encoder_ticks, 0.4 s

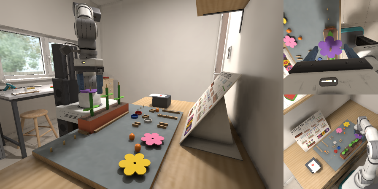R joints 44 3 117 0 59 -133, 350 -275 186, 0 0 -100, -100 2 0, 88. Torso joints 397. Camera 748 -665 281, -39 90 -21, 91 40 2
2543,2086,3380,2050,2724,538,88,397

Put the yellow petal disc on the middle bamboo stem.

2543,2073,3359,2050,2758,539,88,397
